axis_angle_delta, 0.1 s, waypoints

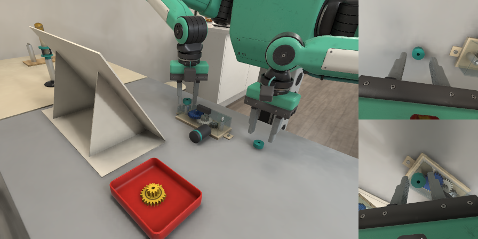R 517 -26 64, 0 0 -100, -77 64 0, 37. L 485 221 49, 0 -1 -100, 7 -100 1, 45. Base. Camera 960 406 354, -59 -62 -51, -74 68 3

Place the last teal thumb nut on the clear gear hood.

right position: 0.0 0.0 0.1; rotation: 0.01 0.00 1.00 15.9
left position: -0.1 0.1 0.0; rotation: -0.62 0.48 0.62 0.2
base: 0.0 0.0 0.0
